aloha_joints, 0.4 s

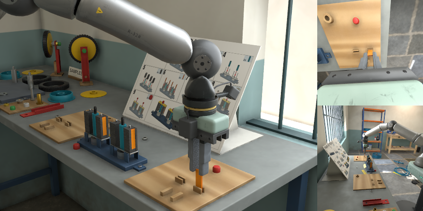R joints 52 62 8 57 -8 62 -45, 501 -510 825, 0 0 -100, 1 -100 0, 15. Torso joints 484. Camera -54 -1015 1196, 63 71 -30, 75 -67 -1
[0.899, 1.075, 0.135, 0.987, -0.133, 1.088, -0.778, 0.14, 0.484]

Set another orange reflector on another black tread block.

[0.898, 1.025, 0.144, 1.017, -0.137, 1.108, -0.806, 0.00, 0.484]
